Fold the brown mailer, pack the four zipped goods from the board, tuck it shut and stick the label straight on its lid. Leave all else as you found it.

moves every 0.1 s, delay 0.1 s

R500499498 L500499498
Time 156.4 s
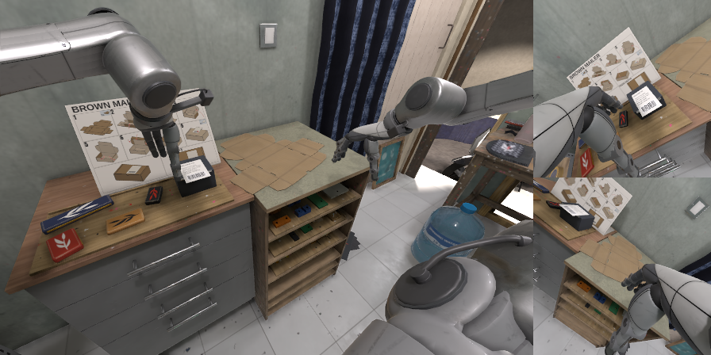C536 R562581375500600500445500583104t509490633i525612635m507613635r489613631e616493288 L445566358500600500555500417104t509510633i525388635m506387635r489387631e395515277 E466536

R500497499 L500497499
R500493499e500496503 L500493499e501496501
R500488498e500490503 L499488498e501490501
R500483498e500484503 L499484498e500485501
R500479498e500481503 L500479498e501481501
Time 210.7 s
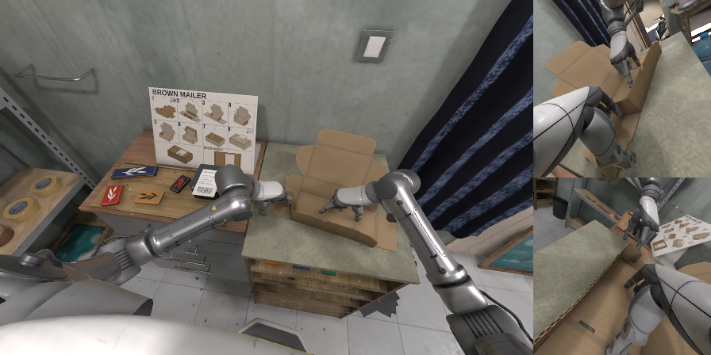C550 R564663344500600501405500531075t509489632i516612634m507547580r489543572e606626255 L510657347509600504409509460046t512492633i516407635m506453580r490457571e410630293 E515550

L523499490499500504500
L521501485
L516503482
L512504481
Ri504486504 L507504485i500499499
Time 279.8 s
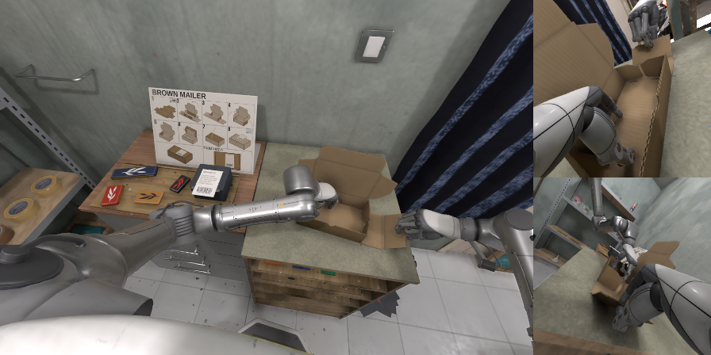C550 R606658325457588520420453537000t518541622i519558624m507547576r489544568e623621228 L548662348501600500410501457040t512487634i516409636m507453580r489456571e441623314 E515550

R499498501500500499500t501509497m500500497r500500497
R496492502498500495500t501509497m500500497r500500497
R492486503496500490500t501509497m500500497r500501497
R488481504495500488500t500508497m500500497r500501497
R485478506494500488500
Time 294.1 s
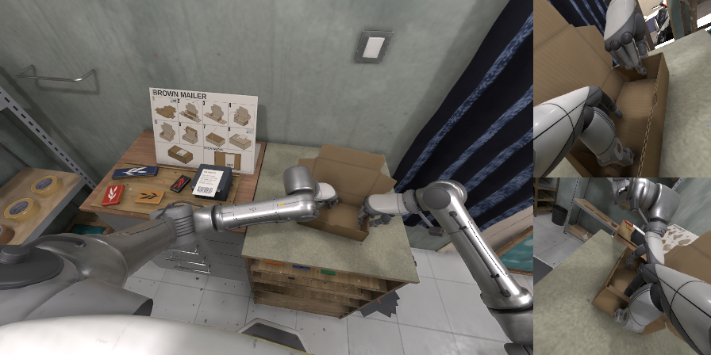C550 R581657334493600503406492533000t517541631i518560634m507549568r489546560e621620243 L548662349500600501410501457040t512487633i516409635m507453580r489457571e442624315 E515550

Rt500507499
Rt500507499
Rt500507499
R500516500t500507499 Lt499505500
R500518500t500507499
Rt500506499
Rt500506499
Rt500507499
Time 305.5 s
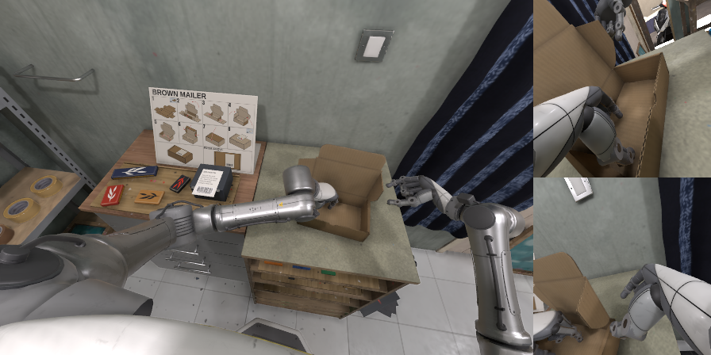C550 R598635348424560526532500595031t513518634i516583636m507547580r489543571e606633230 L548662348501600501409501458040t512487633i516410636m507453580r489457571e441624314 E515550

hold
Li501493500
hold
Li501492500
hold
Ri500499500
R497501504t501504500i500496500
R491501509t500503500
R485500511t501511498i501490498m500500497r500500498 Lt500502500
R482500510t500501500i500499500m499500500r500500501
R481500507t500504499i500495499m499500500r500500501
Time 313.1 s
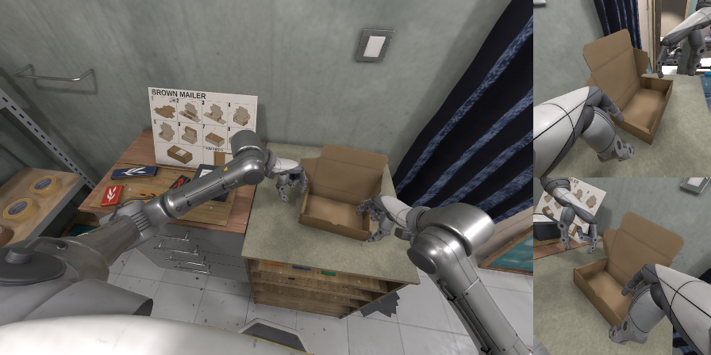C550 R568637322478597500491497600042t512511634i516591635m507547580r489543571e615627223 L520639350521593469417500444029t513481634i516419636m507453580r489457571e417619312 E515550

R478504518500485488500 L486500508t500497501
R484507524500484490500 Lt500495500i500506499r500500499
R492510530501483492500 L500500499500500500500t500499500i500500499r500501500
R497513530501484495500 Li500499500r500500501
R499518524501489497500 Lr500500501
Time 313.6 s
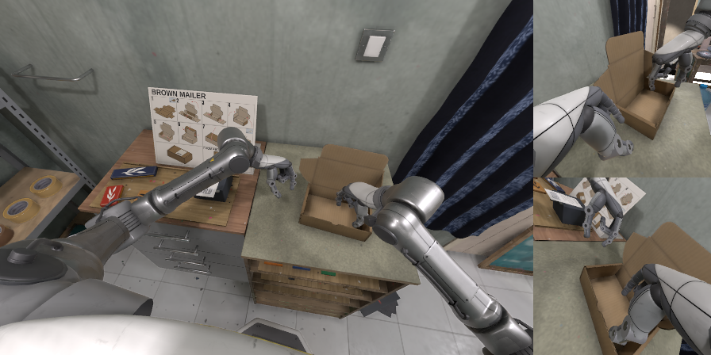C550 R561642335499600497463502593042t512511634i516591635m507547580r489543571e616624243 L515639353527588462419500442023t514477634i516423635m507453580r489457571e410618310 E515550

R500522516501494499500 L500499499
R501525510501497500500
R502526506
R502527505
R501525504
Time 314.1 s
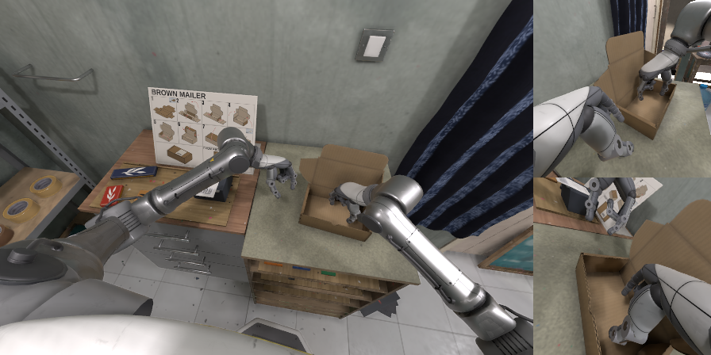C550 R561654342501600497455503589042t512511634i516591635m507547580r489543571e614623247 L515639353527588462419500442025t514478634i516420636m507453580r489457572e410618310 E515550

R501519503
R501513501
R500510500
R500510499
R500513499i500502500
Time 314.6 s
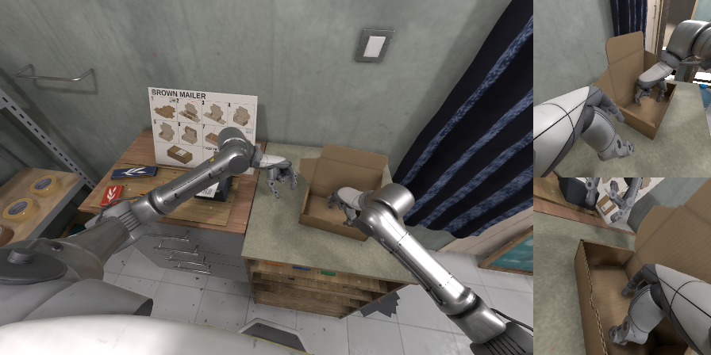C550 R562662345500600499455501589041t512511634i516589635m507547580r489543571e612625246 L515639353527588462419500442025t514478634i516420636m507453580r489457572e411618311 E515550

R501515499
Ri500504501
Rt500501501
Ri500505501
Ri500507501
Rt500502501
Ri500508501
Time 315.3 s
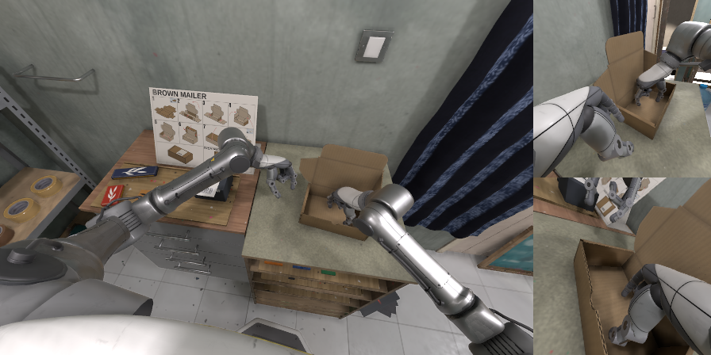C550 R562662346500600500455500589041t512510634i516587635m507547580r489543571e612626247 L516639354527588462419500442025t514478634i516420636m507453580r489457572e411618312 E515550

Ri501509501 L501500502
Rt500502500
Ri501510500
Ri501511500
hold
Ri500511500 L501499502500499499500
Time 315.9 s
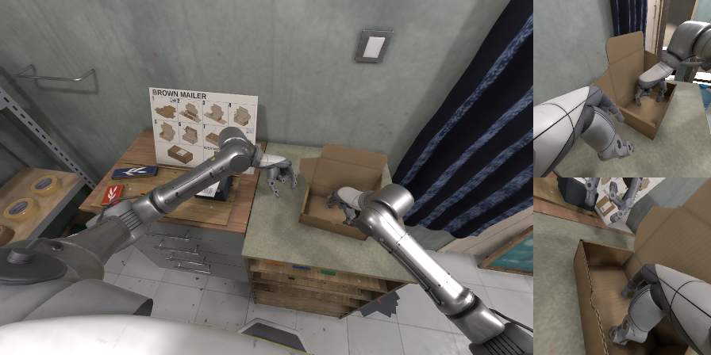C550 R562662346500600500455500589041t512511634i516588635m507547580r489543571e612626247 L516639355527588462419500442025t514478634i516420636m507453580r489457572e411618312 E515550

Ri500512500 L506498511498495497500
L511498521496491495500
R501515498497500499500i500513500 L511498527494488493500
L509497529493485492500
Rt500501500i500514500 L507497529493484492500
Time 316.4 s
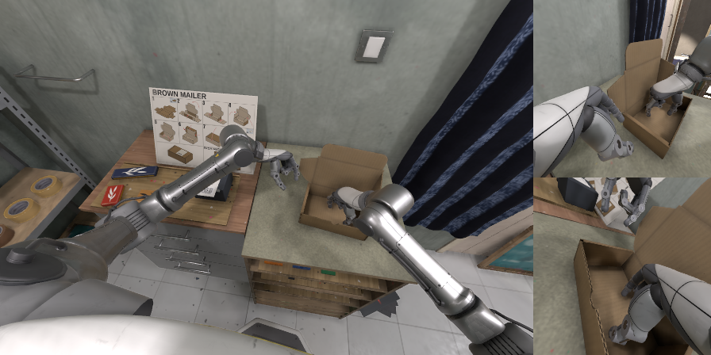C550 R562662346499600500455499589041t512511634i516589636m507547580r489543571e612626247 L521637365542582461430502429025t514478634i516420636m507453580r489457572e417620312 E515550

L507497529493484492500
Ri500515499 L507498529493484492500
L508498529493483491500
L508500528494483491500
Rt500499500 L508502527495484490500
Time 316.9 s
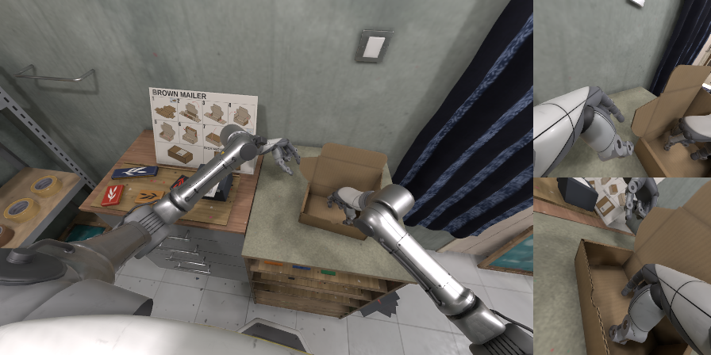C550 R562662346500600500455500589040t512512634i516590635m507547580r489543571e612626247 L526635380565568467454500411025t514478634i516421636m507453580r489457572e425624310 E515550

L513502520497486492500
R500515499i501514499 L518502510498490494500
Rt500499500 L520501497499494497500
L517500487
Ri500515499 L508501481
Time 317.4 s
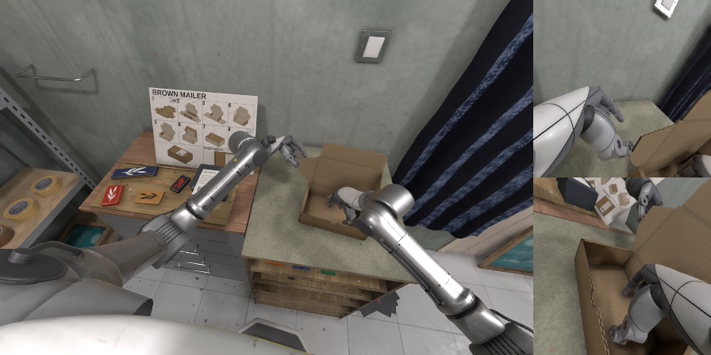C550 R562662346499600500455500590040t512512634i516590635m507547580r489543571e612626247 L534635384576561475468500405025t514478634i516421636m507453580r489457572e435630306 E515550

L500502479
L497503479
L499504479
L505503480
L512502482t499505500
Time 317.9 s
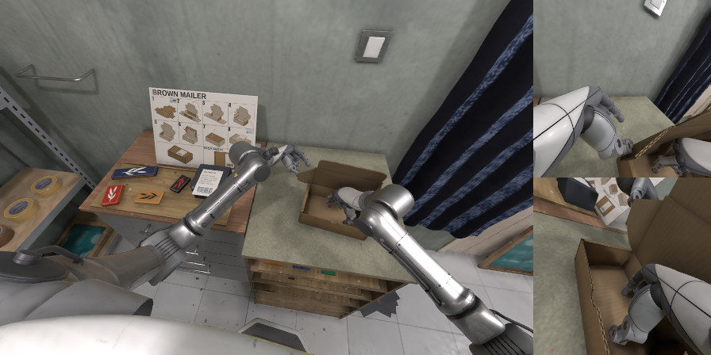C550 R562662346500600500455500589040t512512633i516590635m507547580r489543571e612626247 L534637373576561475469501405019t515472633i516421636m507453580r489457572e434634297 E515550

Rt500499500i500516499r500500501 L519500486
L525498490t499507502i500502500
L524498493t499504503i500506500
Rt500505501i501497501 L517499496t500500501
Rt500514500i501482500m500500498r500500497 L509500499t500499500i500506500
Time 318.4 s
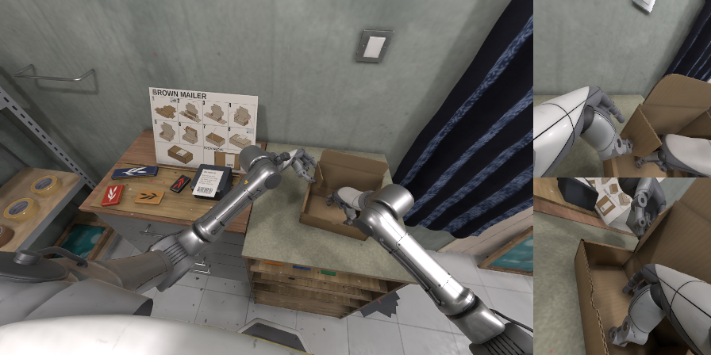C550 R562662346500600500455500589045t512511633i516598635m507547580r489543572e612626247 L542636369575561475468500405017t515472634i517425636m507453580r489457572e439635296 E515550

Rt501524498i502469498m500500496 L505500500t500499500
Rt503535494i504460494r500500497 L504500499t500495499i500505498r500500499
Rt502533494i504463494m500500497r500500497 L505500498t500493499i500506498m500500498r500500497
Rt499511498i502480497m500500497r500500497 L505500499t501492499i501506499m500500497
Rt496478504i498517504m500500502r500500503 L503500499t500493499m500500497r500500497e498499503
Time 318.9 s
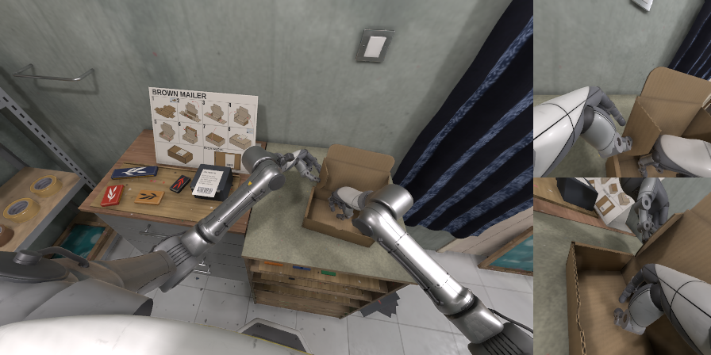C550 R562663346500600500455499589000t518541629i518565631m507547576r489543567e612626246 L544636367575561475468500405010t515469634i517432634m507453579r489457570e441636295 E515550

Rt494468505i497531505m500501504r500500503 L502500499t500493498i500504499m500500497r500499497e497498504
Rt493459504i497541504r500500505 Lt500492498i500506498m500500497
Rt493459502i498543502m500500502 L501500501t500492498i500506498m500500497r500499497
Rt494465499i498539499m500500502r500500501 Lt500492498i501506499m500500497
Rt496475498i499535498 Lt500491498i501506499r500499497
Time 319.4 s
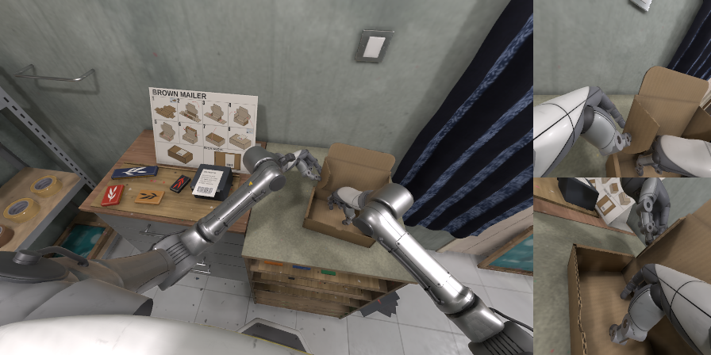C550 R562662346500600500455500589045t511505633i516586634m507547579r489543572e612625247 L544636368575561475468500405001t517463633i517437633m507453574r489456566e440635296 E515550

Rt500505501i500525497 Lt500492498m500499498
Rt502516502i501514498 L502500500t500491498i501507498m500499498
Rt503523502i501500500 Lt500490497i501509497
Rt504525501i502493502 L502501499t500489497i501510497r500500499
Rt504525500i502487503 L502501500t501488496i502511496m500500499
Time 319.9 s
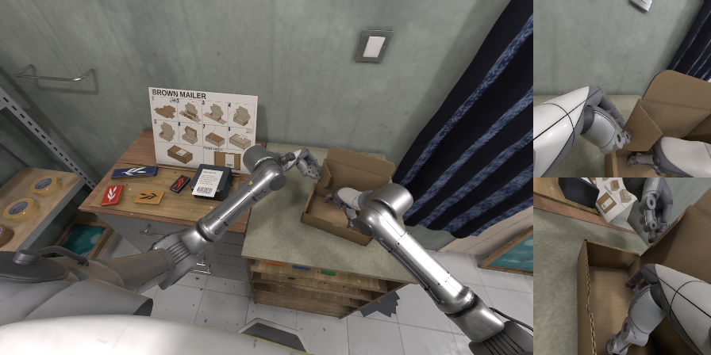C550 R562663345501600498455503589068t510497633i515615632m507547580r489543571e612625247 L545636368575561475468500405000t517460633i518439633m507452571r489455563e440635297 E515550

Rt504524499i502483504 Lt501487496i502512496
Rt504521499i502479504 L502501499500498500500t501485495i502513495m500500499r500499499
Rt503519499i502476504 L502501498500493500500t501484495i502514495m500500498r500499498e505505490
Ri502475502 L501501497500487500500t501483494i502515494e506508485
Ri502474502 L501501497500484500500t501483494i503515494e508509481
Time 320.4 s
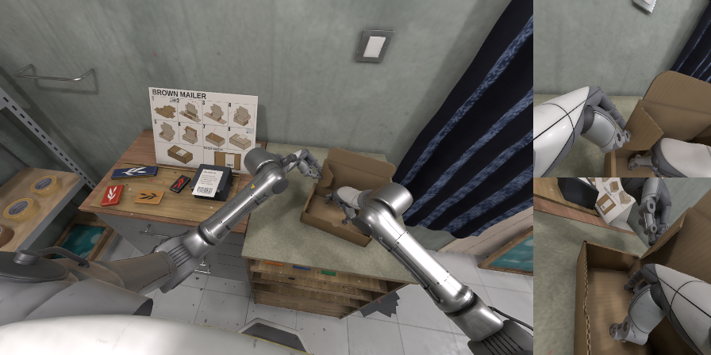C550 R562662346500600499455501589043t513517633i516605634m507547580r489543571e612625247 L545636368577561480475500403000t517459633i518440633m507452569r489454561e441636295 E515550

Rt501506500i502476500 L501501497500484500500t501483494e511509480
Rt500501501i501478500 L502502497500484500500t501483493e513508480
Rt499496501i501481499 L501501498500484500500t501483494i502515494m500499499e513507482
Rt499493502 L501501498500489500500t501484494
Rt498492502i500492500 Lt501487495i501512495
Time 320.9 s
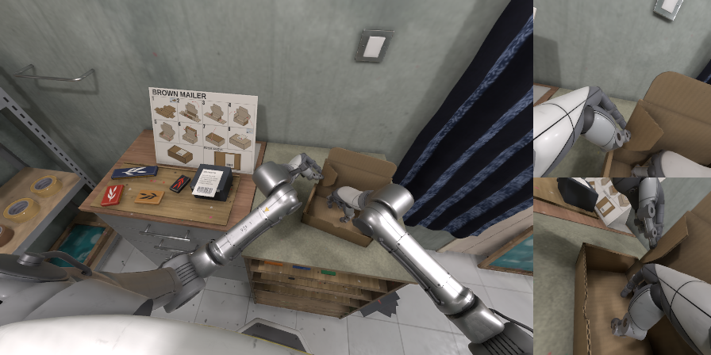C550 R561662346499600501455499589027t514523633i517584635m507547580r489543571e612626247 L545636368580560503504500400000t517458633i518440634m507451568r489454561e448640284 E515550

Rt498489501i500493500 L499501501500504500500t500495498i501505498m500501500e485495513
Rt498487501i500495501 L498501502500509500500t500501500i501500500m500501501e472490525
Rt498485501i500497501 L496501503500512500500i501499500
Rt497484501i500499501 L496500503500513500500t500501500i500499500
Rt497484500i500502501 L498500502500513500500i500499500
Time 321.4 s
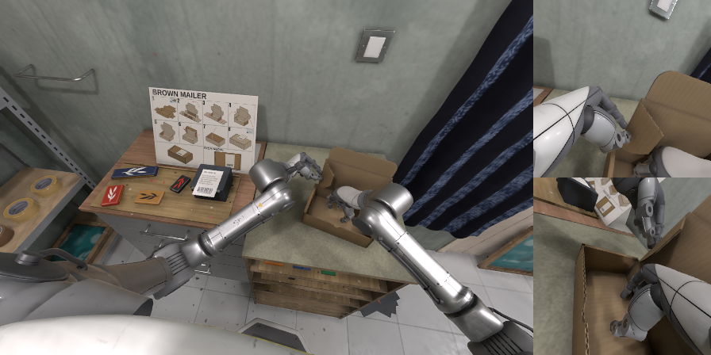C550 R562662346499600500455499589030t513519634i517582635m507547580r489543571e612626247 L544636368579560491489501401000t517460633i519439634m507452568r489454561e437636294 E515550

Rt497483500i500503501 L499499502500513500500t500502500i500497500
Rt498485499i500505501 L498499502499512500500t498509500i499492500m500500502r500501503
Rt499491499i500506501 L496499502499512500500t497516500i498487501m500501505r500501506
Rt499495500i499507501 L487499505500508500500t496521500i498484501m500500506r500503507
Rt500499500i500508501 L477499508i499485501m500500507r500502507
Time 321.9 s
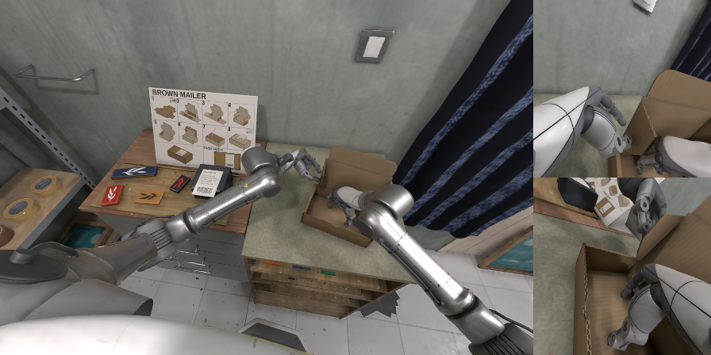C550 R561662346499600501455498589048t511501633i517584635m507547580r489543571e612626246 L542636368576560476469500405014t515471633i517429634m507453572r489455565e428629305 E515550

Rt500503500i499509500 L468498511t499507501m500500506
Rt501504500i499510500 L465497512i500496501m500501505r500500503
Rt501506500i499511500 L476498508
Rt501507500i499512500
Rt501508501 L500500501
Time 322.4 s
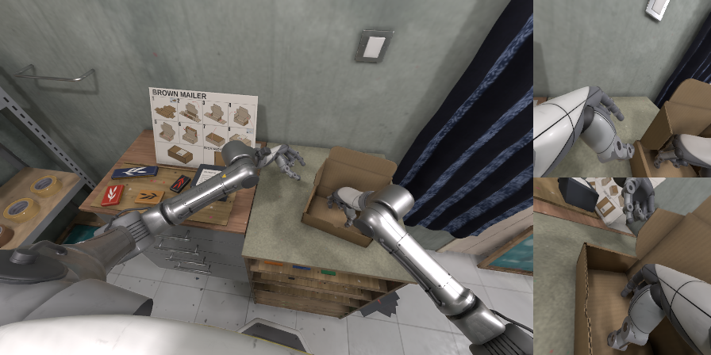C550 R562662346499600501455499589048t511503633i517586635m507547580r489543571e613626246 L529635373576560475468501405030t513482634i517417636m507453580r489457571e415623307 E515550

Rt501509501i499513501
Rt502510501i499513501
Rt502511500i499514500
Rt502510500 L500501501
L499502502
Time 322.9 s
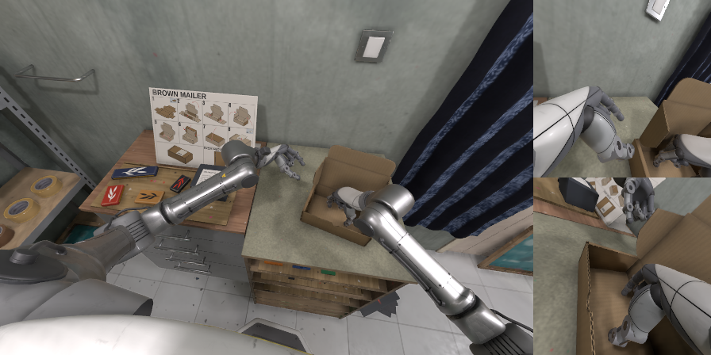C550 R562662346499600501455499589045t512509634i516591636m507547580r489543571e612626247 L529635373576560475468500405030t513482634i517417636m507453580r489457571e414623308 E515550

Rt501508500
Ri499509500
Rt501508500i499508500
Ri499507500
L506499500500502500500t500498500i499502500
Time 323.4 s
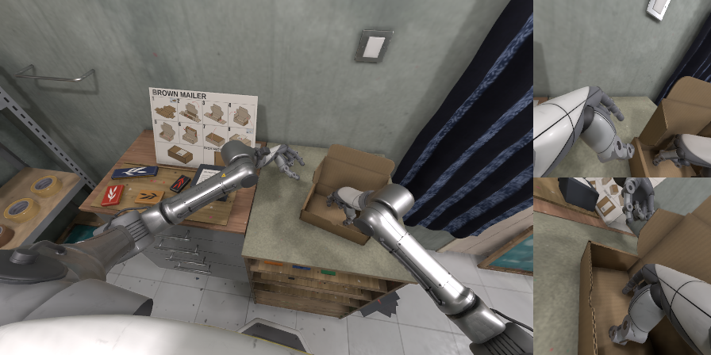C550 R562662346500600500455500589043t512512634i516595635m507547580r489543571e612625247 L528635374576560475468500405030t513482634i517417636m507453580r489457571e414623308 E515550

Rt501506500i499504500 L517498500500506500500t501493499i500507499
Ri500503500 L526497500500509500500t501498500i500502500
Ri500502500 L528498498500509500500t500496499i500505499
Ri500502500 L525498495500507500500t500501500i500499500
Ri500501500 L521499490
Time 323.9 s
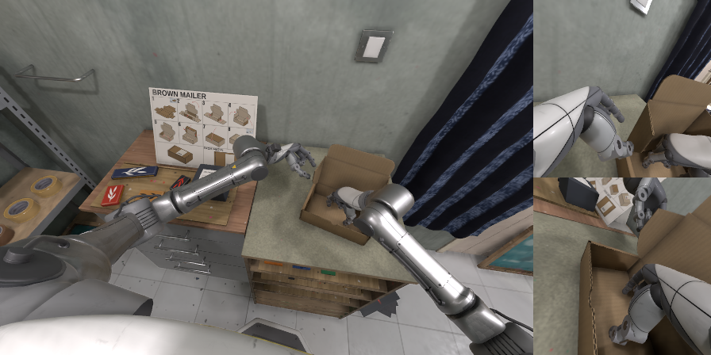C550 R562662346500600500455500589044t512511634i516595635m507547580r489543571e612625247 L539634372572560466457501410023t514477634i516422635m507453580r489457571e419619315 E515550

L519500489i500499500
Ri500500501 L519501491t500496500i500505500
Ri500499501 L516501495t501490498i501511498m500500497r500500497
Rt501507500i500498501 L511500498t501483497i502517496m500500496
Ri500498500 L506500499t501481496i502518495r500500497
